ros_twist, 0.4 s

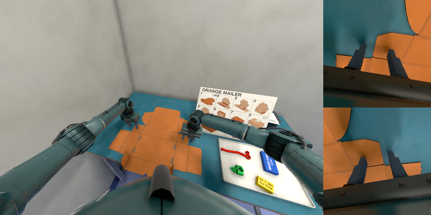R 487 -164 22, 1 7 -100, -26 -96 -7, 45. L 588 198 25, -2 -6 -100, -26 -96 7, 45. Base. Head 0 42. Camera 113 0 629, 74 0 -67, 0 -100 0

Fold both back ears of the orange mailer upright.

right_twist: {linear: {x: 0.000, y: -0.001, z: -0.026}, angular: {x: 0.00, y: 0.00, z: 0.00}}
right_gripper: {position: 0.045}
left_twist: {linear: {x: 0.003, y: 0.000, z: -0.029}, angular: {x: 0.00, y: 0.00, z: 0.00}}
left_gripper: {position: 0.045}
cmd_vel: {linear: {x: 0.000, y: 0.000}, angular: {z: 0.000}}
head: {pan: 0.00, tilt: 0.00}
